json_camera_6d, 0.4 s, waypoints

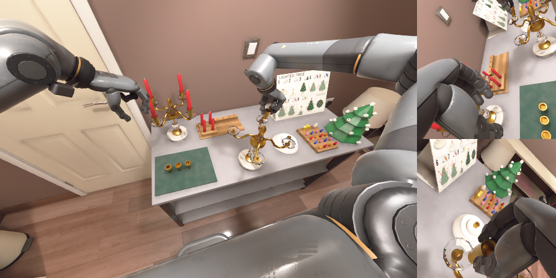R 269 -129 637, 0 67 75, 96 -20 18, 20, tips 17 28 123, 25 64 124, 6 65 125, -14 43 56. L -223 -82 427, 0 63 78, -71 55 -44, 39, tips 17 -19 124, 26 -75 125, 6 -75 125, -13 -40 67. Base. Head -16 50. Camera 685, 0 -64 -77
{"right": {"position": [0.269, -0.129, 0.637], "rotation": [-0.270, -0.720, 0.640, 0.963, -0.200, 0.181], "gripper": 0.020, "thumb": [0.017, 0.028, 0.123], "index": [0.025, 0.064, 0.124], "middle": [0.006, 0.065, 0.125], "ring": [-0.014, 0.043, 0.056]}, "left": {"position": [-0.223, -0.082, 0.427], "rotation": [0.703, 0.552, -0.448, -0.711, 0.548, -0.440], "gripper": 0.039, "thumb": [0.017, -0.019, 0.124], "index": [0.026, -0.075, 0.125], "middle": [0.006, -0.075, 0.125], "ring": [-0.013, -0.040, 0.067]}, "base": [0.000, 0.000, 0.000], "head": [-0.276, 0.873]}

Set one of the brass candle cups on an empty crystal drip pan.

{"right": {"position": [0.274, -0.131, 0.641], "rotation": [-0.270, -0.723, 0.635, 0.963, -0.202, 0.178], "gripper": 0.005, "thumb": [0.018, 0.044, 0.118], "index": [0.024, 0.056, 0.122], "middle": [0.006, 0.056, 0.121], "ring": [-0.013, 0.042, 0.057]}, "left": {"position": [-0.224, -0.081, 0.426], "rotation": [0.703, 0.552, -0.448, -0.711, 0.549, -0.439], "gripper": 0.039, "thumb": [0.017, -0.019, 0.124], "index": [0.026, -0.075, 0.125], "middle": [0.006, -0.075, 0.125], "ring": [-0.013, -0.041, 0.067]}, "base": [0.000, 0.000, 0.000], "head": [-0.278, 0.873]}
